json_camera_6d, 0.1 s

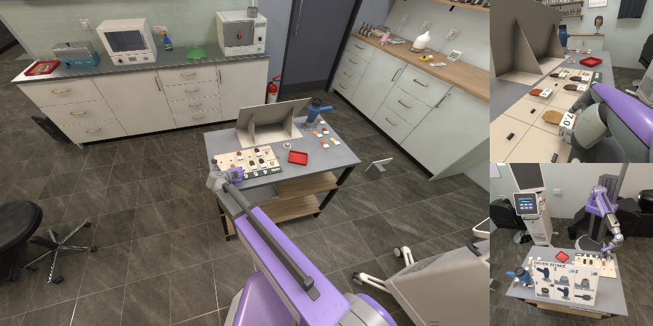R -58 46 994, -17 4 98, 96 -22 18, 10, tips 17 26 122, 15 70 123, 7 32 70, -8 28 65, -17 31 56. Base. Head 20 50. Camera 818, 0 -64 -77
{"arm": {"position": [-0.058, 0.046, 0.994], "rotation": [-0.224, -0.975, 0.002, 0.960, -0.220, 0.175], "gripper": 0.010, "thumb": [0.017, 0.026, 0.122], "index": [0.015, 0.070, 0.123], "middle": [0.007, 0.032, 0.070], "ring": [-0.008, 0.028, 0.065], "little": [-0.017, 0.031, 0.056]}, "base": [0.000, 0.000, 0.000], "head": [0.348, 0.872]}

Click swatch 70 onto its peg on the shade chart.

{"arm": {"position": [-0.058, 0.046, 0.994], "rotation": [-0.223, -0.975, 0.003, 0.960, -0.219, 0.176], "gripper": 0.011, "thumb": [0.017, 0.024, 0.121], "index": [0.015, 0.071, 0.123], "middle": [0.007, 0.032, 0.070], "ring": [-0.008, 0.030, 0.065], "little": [-0.017, 0.031, 0.057]}, "base": [0.000, 0.000, 0.000], "head": [0.347, 0.872]}
